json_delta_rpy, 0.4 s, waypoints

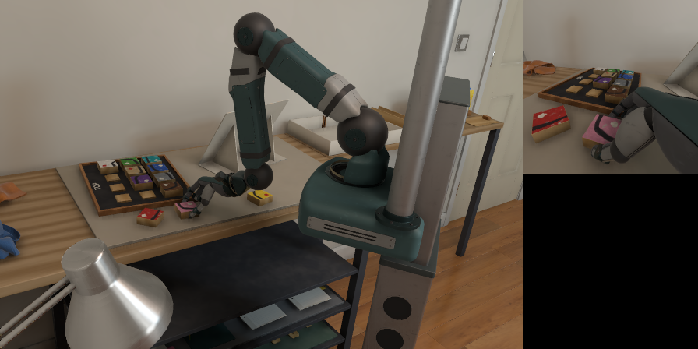R 501 -10 29, 51 41 -76, 71 -69 10, 33, tips 15 13 124, 16 78 126, 7 44 64. Base. Camera -82 1109 708, 29 -86 -41, -93 -35 8

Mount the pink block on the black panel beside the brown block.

{"arm": {"position": {"x": 10.7, "y": -3.0, "z": 20.7}, "rotation": {"roll": 4.2, "pitch": -4.4, "yaw": -3.1}, "grip": 0.19, "thumb": {"thumb_x": 0.4, "thumb_y": 10.9, "thumb_z": -1.0}, "index": {"index_x": 0.9, "index_y": -11.7, "index_z": -1.3}, "middle": {"middle_x": 0.0, "middle_y": 1.0, "middle_z": -0.7}}}
